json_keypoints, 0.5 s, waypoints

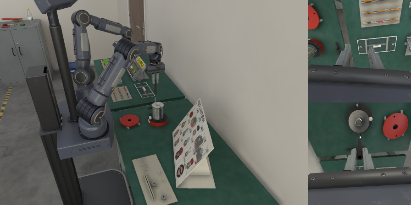R 488 89 281, 1 0 -100, -100 0 -1, 13. L 381 372 308, 0 0 -100, 20 98 0, 40. Base. Camera 59 -1211 983, 26 81 -53, 95 -31 -1
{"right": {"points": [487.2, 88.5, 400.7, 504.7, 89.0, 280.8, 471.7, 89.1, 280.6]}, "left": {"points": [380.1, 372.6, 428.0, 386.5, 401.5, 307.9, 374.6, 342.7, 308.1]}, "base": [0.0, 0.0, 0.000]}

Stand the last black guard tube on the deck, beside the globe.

{"right": {"points": [486.8, 89.1, 312.8, 501.4, 90.5, 192.9, 472.8, 90.3, 192.8]}, "left": {"points": [380.2, 372.5, 427.9, 386.5, 401.6, 307.8, 374.7, 342.8, 308.0]}}
